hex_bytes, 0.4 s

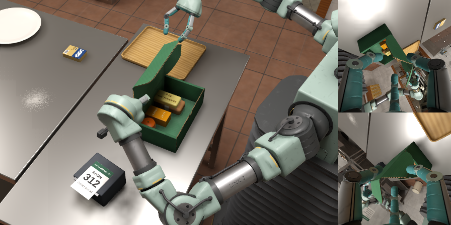R 51 903 1114, -41 74 -53, 91 30 -30, 60, tips 0 -38 147, 33 19 147, -33 19 147. L -82 900 753, 9 75 66, -95 -14 28, 60, tips 0 38 147, 33 -19 147, -33 -19 147. Base. Camera 2019, 2 77 64, 100 -3 0

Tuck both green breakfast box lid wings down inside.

7E47F57FE7FC81081B93A8008008008008008008008008007E582D81B7D57F885293B800800800800800800800800800800800800
